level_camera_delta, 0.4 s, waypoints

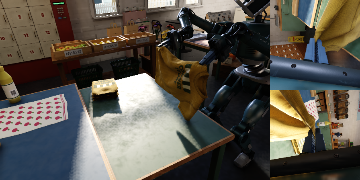R 132 278 1044, -88 26 -41, -24 -97 -10, 5. L 275 278 722, -77 53 -36, 48 85 23, 5. Base. Camera 618, -3 47 88, 100 7 0

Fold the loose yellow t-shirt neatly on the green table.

R471491497500500500498 L476492493500500500495 B500500500
